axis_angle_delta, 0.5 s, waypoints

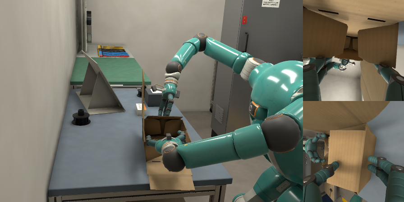R 518 -84 98, 20 62 -76, 14 -78 -61, 67, tips 0 -43 142, 12 41 143, -12 41 143. L 542 112 93, -1 -99 -16, 100 1 -8, 99, tips 0 58 145, 12 -58 147, -12 -57 147. Base. Camera 696 1137 566, -9 -95 -31, -100 8 5

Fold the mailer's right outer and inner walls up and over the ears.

right position: 0.6 0.1 -3.1; rotation: -0.92 -0.27 -0.28 19.8; gripper: 2.4; thumb: 0.0 2.5 -0.7; index: 0.0 -1.9 -0.3; middle: 0.0 -1.8 -0.3
left position: -0.1 0.1 -0.7; rotation: 0.18 0.98 0.05 0.6; gripper: 9.7; thumb: 0.0 -0.1 0.0; index: 0.0 0.1 0.0; middle: 0.0 0.0 0.0
base: 0.0 0.0 0.0
